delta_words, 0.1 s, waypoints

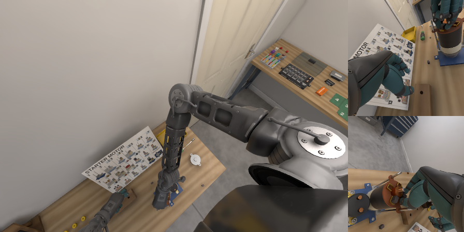R -79 837 -86, -29 96 2, -14 -2 -99, 5, tips 16 32 124, 16 61 125, 6 44 74, -10 40 66. L -275 853 -99, 0 100 0, -37 0 -93, 38, tips 15 -20 124, 23 -73 125, 6 -73 125, -10 -40 66. Base. Camera 1026, 0 90 43, 100 0 0

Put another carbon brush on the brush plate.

R right 2 up 38 tipaway 0 open 1t500501500i500500500m500500500r500500500 L right 0 open 1t500500500i500499500m500500500r500500500 B500500500
